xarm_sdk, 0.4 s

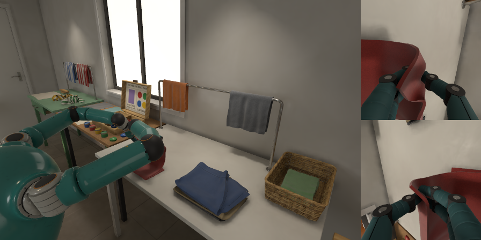R 654 -104 145, 65 0 -76, -76 0 -65, 0, tips 0 -4 141, 12 4 143, -12 6 144. L 664 75 131, 65 2 -76, 76 0 65, 0, tips 0 5 145, 12 -4 147, -12 -4 147. Base. Camera -14 -843 695, 70 61 -36, 66 -75 0
right.set_servo_cartesian([653.6, -103.8, 145.1, -139.5, -0.1, -90.2])
right.set_gripper_position(0)
right.move_thumb(0.0, -4.5, 141.3)
right.move_index(11.5, 4.0, 143.3)
right.move_middle(-11.5, 6.3, 144.0)
left.set_servo_cartesian([664.4, 74.8, 131.2, 139.7, -1.1, 90.6])
left.set_gripper_position(0)
left.move_thumb(0.0, 5.0, 145.5)
left.move_index(11.5, -4.0, 146.6)
left.move_middle(-11.5, -4.4, 147.3)
base.move(0.0, 0.0, 0.0)

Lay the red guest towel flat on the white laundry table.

right.set_servo_cartesian([631.4, -104.2, 134.0, -138.5, 0.0, -90.2])
right.move_thumb(0.0, 17.4, 127.1)
right.move_index(11.5, -12.6, 134.5)
right.move_middle(-11.5, -11.9, 134.4)
left.set_servo_cartesian([644.5, 75.8, 121.7, 139.3, -1.0, 90.6])
left.move_thumb(0.0, -27.4, 122.7)
left.move_index(11.5, 21.4, 131.5)
left.move_middle(-11.5, 22.9, 130.9)
base.move(0.1, -0.1, 0.0)
